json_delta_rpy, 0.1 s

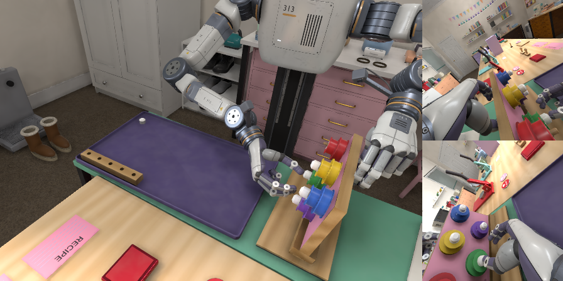R 572 124 77, 7 99 -8, 90 -10 -42, 34, tips 16 21 125, 23 70 126, 6 70 126, -10 40 66, -21 39 60. L 588 240 163, 28 -15 -95, -96 3 -29, 46, tips 15 -16 124, 22 -77 125, 7 -77 125, -10 -40 66, -21 -39 59. Base. Camera 1085 123 535, -73 -31 -60, -43 90 6

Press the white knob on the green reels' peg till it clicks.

{"right": {"position": {"x": -0.2, "y": 1.1, "z": -0.1}, "grip": 0.20}}
